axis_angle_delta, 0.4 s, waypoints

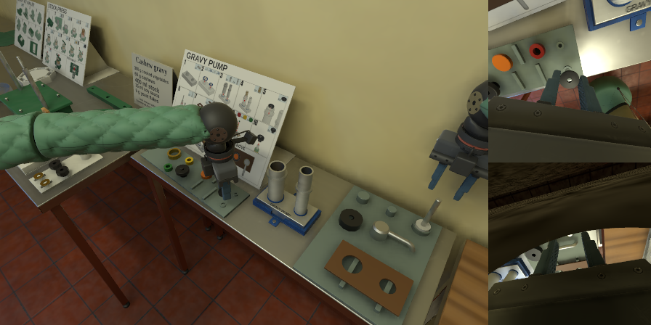R 799 -708 156, 0 0 -100, -51 -86 0, 39. L 807 -216 69, 0 0 -100, -87 -49 0, 30. Base. Camera 310 -368 637, 72 14 -68, 16 -99 -3

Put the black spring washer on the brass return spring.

right position: 0.0 0.0 0.0; rotation: -0.63 -0.76 0.14 0.1
left position: 1.2 -5.4 8.7; rotation: 0.02 -0.16 0.99 0.5; gripper: 2.7
base: 0.0 0.0 0.0
